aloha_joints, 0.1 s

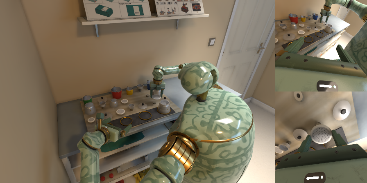R joints 106 64 -97 111 -121 106 -120, 464 -322 956, 1 1 -100, -74 -67 -1, 69. L joints 36 78 -22 128 -57 55 -69, 401 181 1090, 16 -94 -32, -98 -17 2, 110. Torso joints 280. Base. Camera -4 592 1637, 49 -69 -53, -81 -58 0
[0.635, 1.368, -0.377, 2.235, -0.998, 0.966, -1.198, 1.00, 1.859, 1.123, -1.696, 1.932, -2.117, 1.848, -2.090, 0.63, 0.280, 0.000, 0.000, 0.000]

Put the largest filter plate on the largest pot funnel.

[0.636, 1.369, -0.375, 2.237, -0.996, 0.965, -1.197, 1.00, 1.993, 1.154, -1.724, 2.040, -2.073, 1.937, -2.060, 0.54, 0.279, 0.000, 0.000, 0.000]
